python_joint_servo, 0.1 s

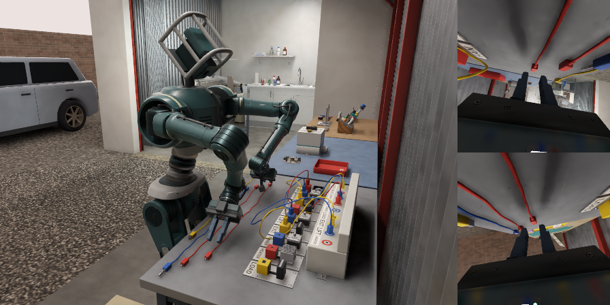R joints 90 20 -140 121 76 -98 17, 274 -280 46, 1 -79 -61, 100 1 0, 24. L joints 88 24 -139 122 74 -101 17, 271 290 47, -1 79 -61, -100 -2 -1, 24. Torso joints 471. Base. Camera 695 -1114 603, -39 88 -28, 91 41 1
right.servo_j([1.562, 0.355, -2.447, 2.114, 1.321, -1.717, 0.305])
right.gripper.move(0.024)
left.servo_j([1.536, 0.420, -2.420, 2.127, 1.285, -1.758, 0.302])
left.gripper.move(0.024)
torso.move(0.471)
base.move(0.000, 0.000, 0.000)

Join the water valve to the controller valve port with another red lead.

right.servo_j([1.563, 0.364, -2.453, 2.114, 1.315, -1.713, 0.302])
left.servo_j([1.537, 0.429, -2.428, 2.128, 1.275, -1.753, 0.298])
